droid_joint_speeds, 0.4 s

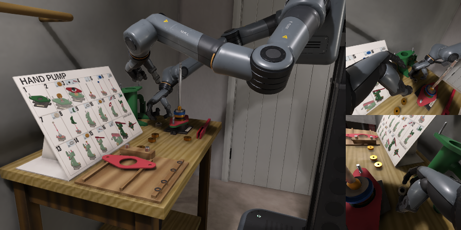R joints 72 18 -91 65 96 -30 13, 576 135 17, -32 18 -93, 67 74 -8, 20, tips 18 21 108, 26 72 109, 6 44 75, -13 40 67. L joints 9 53 3 106 92 -71 11, 544 283 210, -19 -61 -77, -96 29 0, 37, tips 16 -10 123, 27 -82 125, 6 -44 75, -13 -40 67. Torso joints 647. Base. Camera 98 1086 326, 39 -88 -26, -91 -41 1

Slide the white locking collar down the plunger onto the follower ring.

[-0.03, -0.16, -0.14, -0.20, -0.06, 0.16, 0.15, 0.79, 0.000, 0.000, 0.000, 0.000, 0.000, 0.000, 0.000, 0.000, 0.000, 0.000, 0.000, 0.000, 0.00, 0.00, 0.00, 0.00, 0.00, 0.00, 0.01, 0.62, 0.000, 0.000, 0.000, 0.000, 0.000, 0.000, 0.000, 0.000, 0.000, 0.000, 0.000, 0.000, -0.001, 0.000, 0.000, 0.000]
